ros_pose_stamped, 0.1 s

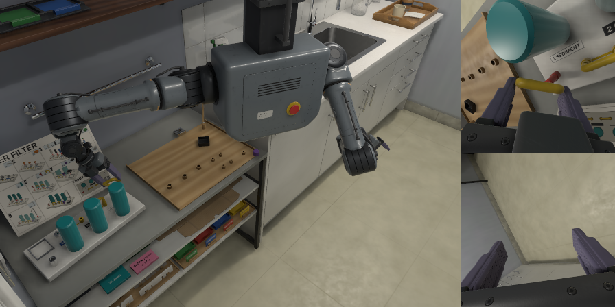R 18 -593 66, -4 -71 -70, -2 70 -71, 94. L 203 542 137, -7 -45 -89, 22 86 -46, 62. Base. Camera -892 445 1118, 71 -26 -65, -35 -94 0
right_pose: {position: {x: 0.0184, y: -0.5929, z: 0.0661}, orientation: {x: 0.000, y: -0.922, z: 0.387, w: 0.023}}
right_gripper: {position: 0.0940}
left_pose: {position: {x: 0.2033, y: 0.5419, z: 0.1368}, orientation: {x: -0.117, y: -0.965, z: 0.236, w: 0.009}}
left_gripper: {position: 0.0623}
base: {forward: 0.0000, left: 0.0000, turn_left: 0.000}

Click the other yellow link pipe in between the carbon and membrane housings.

right_pose: {position: {x: 0.0185, y: -0.5930, z: 0.0661}, orientation: {x: -0.001, y: -0.922, z: 0.387, w: 0.023}}
left_pose: {position: {x: 0.1884, y: 0.5787, z: 0.1471}, orientation: {x: -0.055, y: -0.975, z: 0.209, w: 0.051}}
left_gripper: {position: 0.0523}
